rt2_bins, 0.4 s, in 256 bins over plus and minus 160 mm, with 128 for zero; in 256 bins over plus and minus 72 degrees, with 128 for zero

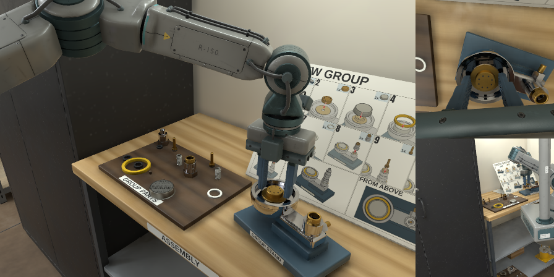R 689 40 97, 0 -1 -100, 63 -77 1, 41. Camera 412 -429 468, 26 85 -45, 96 -29 0

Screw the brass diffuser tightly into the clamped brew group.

0 128 127 128 128 128 205 159
